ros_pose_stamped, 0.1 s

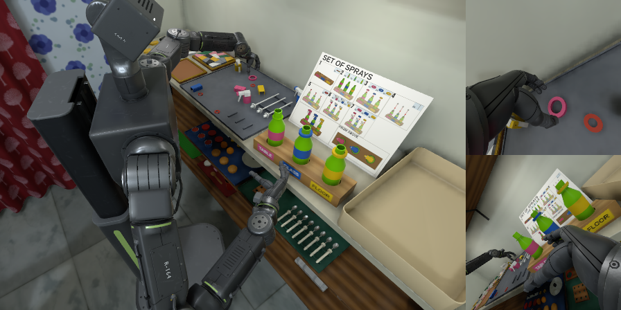R 375 -71 937, -14 99 0, 99 14 0, 81, tips 13 -10 103, 18 89 104, 3 90 105, -11 90 102, -24 88 86. L 522 651 874, 0 0 -100, -77 -64 0, 56, tips 12 -5 104, 20 -74 106, 5 -73 106, -8 -34 56, -18 -33 50. Base. Camera 181 -604 1569, 12 69 -71, 98 -21 -4
right_pose: {position: {x: 0.3751, y: -0.0711, z: 0.9367}, orientation: {x: -0.464, y: -0.534, z: -0.463, w: 0.535}}
right_gripper: {position: 0.0806}
right_thumb: {thumb_x: 0.0126, thumb_y: -0.0104, thumb_z: 0.1033}
right_index: {index_x: 0.0177, index_y: 0.0890, index_z: 0.1043}
right_middle: {middle_x: 0.0033, middle_y: 0.0896, middle_z: 0.1053}
right_ring: {ring_x: -0.0105, ring_y: 0.0899, ring_z: 0.1022}
right_little: {little_x: -0.0236, little_y: 0.0879, little_z: 0.0857}
left_pose: {position: {x: 0.5221, y: 0.6507, z: 0.8737}, orientation: {x: -0.905, y: 0.425, z: 0.000, w: 0.000}}
left_gripper: {position: 0.0563}
left_thumb: {thumb_x: 0.0124, thumb_y: -0.0048, thumb_z: 0.1044}
left_index: {index_x: 0.0205, index_y: -0.0739, index_z: 0.1056}
left_middle: {middle_x: 0.0052, middle_y: -0.0734, middle_z: 0.1056}
left_ring: {ring_x: -0.0081, ring_y: -0.0341, ring_z: 0.0555}
left_little: {little_x: -0.0179, little_y: -0.0330, little_z: 0.0499}
base: {forward: 0.0000, left: 0.0000, turn_left: 0.000}

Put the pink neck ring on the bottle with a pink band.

right_pose: {position: {x: 0.3751, y: -0.0712, z: 0.9367}, orientation: {x: -0.464, y: -0.533, z: -0.463, w: 0.535}}
right_thumb: {thumb_x: 0.0125, thumb_y: -0.0103, thumb_z: 0.1033}
right_index: {index_x: 0.0178, index_y: 0.0890, index_z: 0.1043}
left_pose: {position: {x: 0.5223, y: 0.6496, z: 0.8540}, orientation: {x: -0.905, y: 0.425, z: 0.000, w: 0.000}}
left_gripper: {position: 0.0565}
left_index: {index_x: 0.0205, index_y: -0.0741, index_z: 0.1056}
left_ring: {ring_x: -0.0081, ring_y: -0.0338, ring_z: 0.0547}
left_little: {little_x: -0.0177, little_y: -0.0330, little_z: 0.0501}
